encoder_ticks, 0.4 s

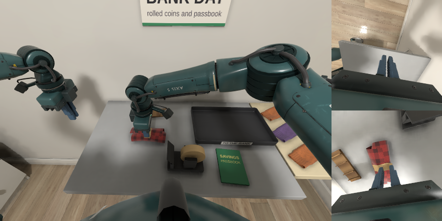R joints 96 -4 -111 78 -83 70 -9, 445 88 835, 7 0 -100, -100 2 -7, 17. L joints 109 64 -114 99 -82 81 -59, 458 356 902, 0 -1 -100, 100 -1 0, 6. Torso joints 335. Base. Camera 112 3 1267, 73 3 -69, 4 -100 0
3146,1998,787,2931,1106,2847,1949,17,3287,2777,747,3169,1112,2975,1380,6,335,0,0,2048

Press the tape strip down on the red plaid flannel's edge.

3094,1974,791,2806,1140,2869,1845,16,3287,2777,747,3169,1112,2974,1379,8,335,0,0,2048
